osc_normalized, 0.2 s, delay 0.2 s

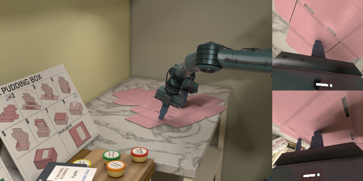R 534 -166 19, 2 57 -82, -70 -57 -42, 0. L 578 19 17, 32 -1 -95, -95 0 -32, 0. Base. Camera 187 1359 549, 34 -90 -29, -93 -36 1

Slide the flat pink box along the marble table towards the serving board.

[-0.056, 0.097, 0.001, 0.000, 0.000, 0.000, 0.99, -0.115, 0.110, -0.006, 0.000, 0.000, 0.000, 1.00, -0.001, 0.001, 0.001]
